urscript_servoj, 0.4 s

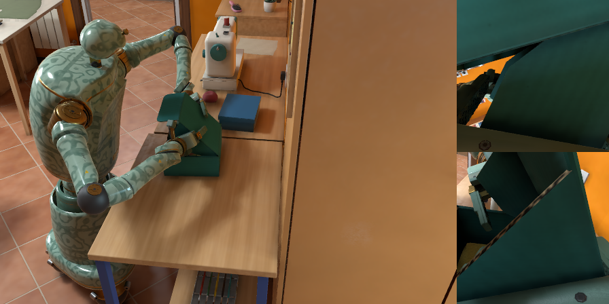R joints 77 57 -72 122 -62 24 -89, 496 -47 139, 19 96 -20, 87 -7 48, 98. L joints 123 53 -129 132 109 20 113, 485 41 141, 36 -91 -20, 84 23 49, 98. Torso joints 161. Base. Camera 805 -1396 1026, -10 81 -58, 99 13 0
servoj([1.3364, 0.9989, -1.2604, 2.1342, -1.0873, 0.4221, -1.5603]) # right
rq_move(27) # right
servoj([2.1407, 0.9247, -2.2476, 2.3084, 1.9010, 0.3520, 1.9653]) # left
rq_move(28) # left
set_torso([0.161])
set_base([0.000, 0.000, 0.0000])

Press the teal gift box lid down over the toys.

servoj([1.3113, 0.9981, -1.2490, 2.1353, -1.0832, 0.4144, -1.5909]) # right
rq_move(28) # right
servoj([2.1292, 0.9217, -2.2528, 2.3104, 1.8951, 0.3738, 1.9325]) # left
rq_move(29) # left
set_base([0.000, 0.000, -0.0001])
